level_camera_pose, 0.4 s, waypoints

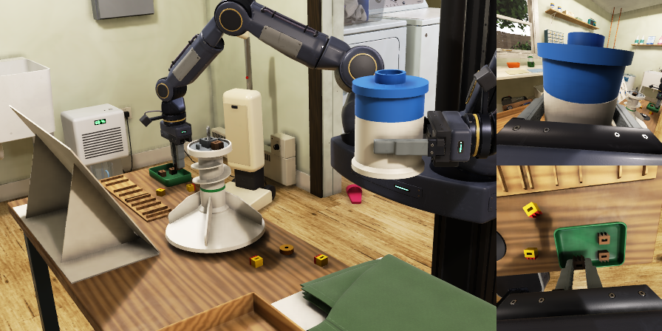R -234 563 1636, 0 100 0, -54 0 84, 19. L 187 266 853, -99 0 17, 17 0 99, 98. Base. Camera 1356, -2 34 94, 100 5 0
R442641659500600500446500584019 L547566463401500517517500599098 B500500500

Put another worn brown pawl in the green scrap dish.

R442644659500600500446500584000 L547566463401500517517500599088
